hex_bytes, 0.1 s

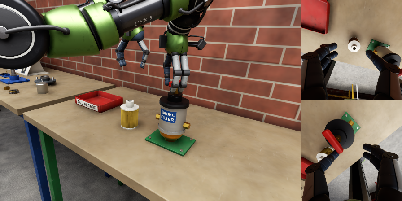R 69 122 491, 1 100 0, 25 0 -97, 58, tips 0 -40 145, 12 35 147, -12 35 147. L -69 96 698, 0 100 0, 93 0 -37, 70, tips 0 44 146, 12 -43 147, -12 -43 147. Camera 343, 2 34 94, 100 -5 0

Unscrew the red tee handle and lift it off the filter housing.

8B481E8008008008009078008158018008008008008008007FC805800800800800714800800800800800800800800800
